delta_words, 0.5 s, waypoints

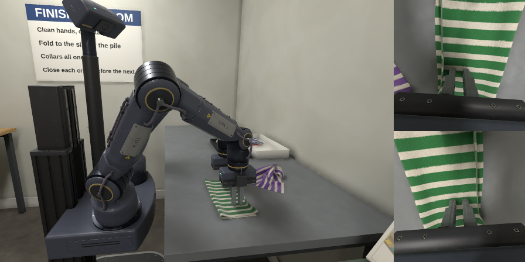R 141 386 635, 4 100 0, 99 -4 15, 12. L 122 386 758, 4 100 0, -99 4 -14, 13. Base. Camera 401, 0 22 97, 100 -1 0

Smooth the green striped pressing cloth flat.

R right 5 down 2 tipleft 1 open 15 L right 5 down 1 away 1 tipleft 1 open 11 B500500500
